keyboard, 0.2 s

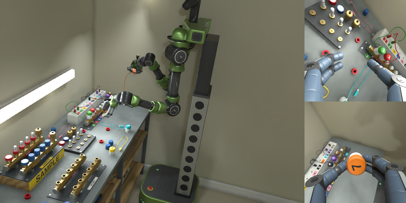R -65 738 2153, -18 68 72, 98 4 21, 28, tips 0 -22 143, 12 23 146, -12 23 146. L -233 916 1765, -56 82 14, -33 -37 87, 50, tips 0 34 146, 12 -33 146, -12 -33 147. Base. Camera 1119, 4 41 91, 99 -10 0

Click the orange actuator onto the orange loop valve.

R> d4 r25 s31 i3 e2 j1 x15
